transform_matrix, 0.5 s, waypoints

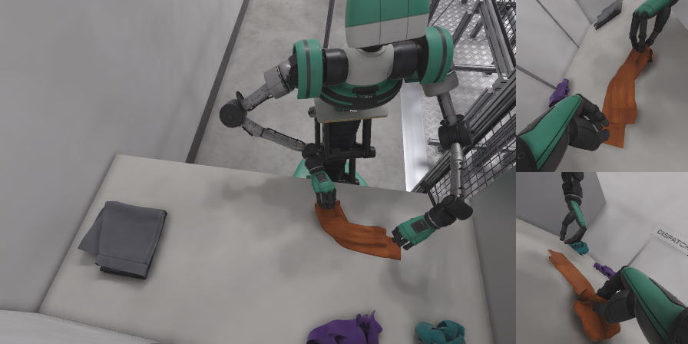R 390 -133 897, 55 15 -82, 80 19 57, 2, tips 16 35 125, 21 52 126, 3 52 126, -12 47 122, -27 49 110. L 533 80 919, -1 0 -100, -31 95 1, 3, tips 15 -38 124, 21 -56 125, 4 -56 125, -13 -57 122, -28 -59 109. Base. Camera 818 -356 1950, -49 -4 -87, 5 100 -8
right matrix: -0.241 0.797 0.554 0.390 0.970 0.189 0.150 -0.133 0.014 0.574 -0.819 0.897; gripper: 0.002; thumb: 0.016 0.035 0.125; index: 0.021 0.052 0.126; middle: 0.003 0.052 0.126; ring: -0.012 0.047 0.122; little: -0.027 0.049 0.110
left matrix: -0.950 -0.313 -0.012 0.533 -0.313 0.950 0.004 0.080 0.010 0.008 -1.000 0.919; gripper: 0.003; thumb: 0.015 -0.038 0.124; index: 0.021 -0.056 0.125; middle: 0.004 -0.056 0.125; ring: -0.013 -0.057 0.122; little: -0.028 -0.059 0.109
base: 0.000 0.000 0.000

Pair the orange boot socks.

right matrix: -0.314 0.623 0.717 0.386 0.949 0.196 0.246 -0.153 0.012 0.757 -0.653 0.898; gripper: 0.000; thumb: 0.020 0.073 0.104; index: 0.018 0.027 0.114; middle: 0.005 0.039 0.119; ring: -0.012 0.048 0.122
left matrix: -0.950 -0.313 -0.012 0.533 -0.313 0.950 0.004 0.081 0.010 0.008 -1.000 0.919; index: 0.021 -0.055 0.125; middle: 0.004 -0.057 0.125; little: -0.028 -0.058 0.109
